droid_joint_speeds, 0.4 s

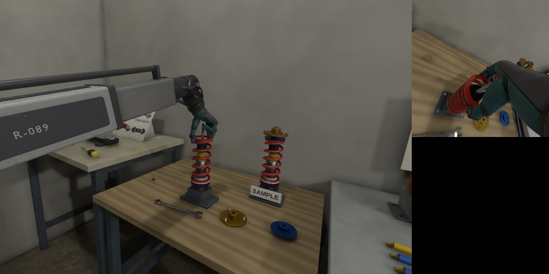R joints 11 101 173 -6 -66 16, 784 -144 268, 0 6 -100, 90 -43 -3, 75, tips 16 3 122, 24 94 122, 6 90 123, -8 29 64, -17 31 56. Torso joints 561. Camera 48 -447 454, 91 35 -22, 37 -93 5

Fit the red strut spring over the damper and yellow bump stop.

[-0.01, 0.11, 0.014, -0.02, -0.11, 0.02, 0.14, 0.001, -0.013, 0.000, 0.000, 0.012, -0.003, 0.000, 0.016, 0.000, 0.001, 0.000, 0.004, 0.000, 0.000, 0.005, 0.000]
